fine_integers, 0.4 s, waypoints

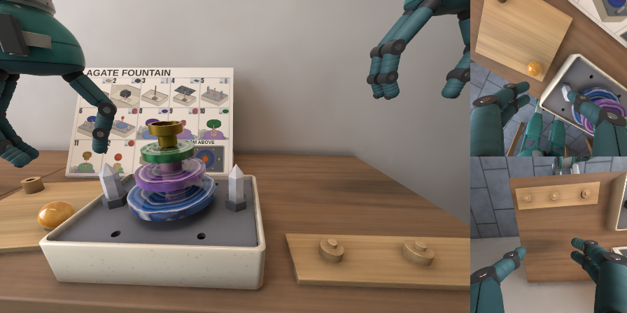R 425 -309 213, 1 0 -100, 20 98 0, 70, tips 0 -44 146, 12 43 146, -12 43 147. L 450 174 139, 0 1 -100, 34 -94 -1, 58, tips 0 38 145, 12 -37 147, -12 -37 146. Base. Head -9 21. Camera 195 -14 210, 93 -14 -35, -15 -99 0
42491,-30937,21287,3190,31151,-56,7039,0,-4438,14560,1151,4310,14647,-1152,4311,14673,45022,17415,13918,-30847,-5377,10,5815,0,3798,14510,1151,-3731,14659,-1152,-3724,14631,0,0,0,-1487,3584

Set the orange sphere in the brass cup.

42496,-30940,21283,3191,31153,-69,7078,0,-4397,14561,1152,4278,14647,-1151,4342,14670,45651,21504,8330,-30378,-7785,-51,5870,0,3823,14512,1151,-3768,14663,-1152,-3761,14635,3,1,0,-1489,3578
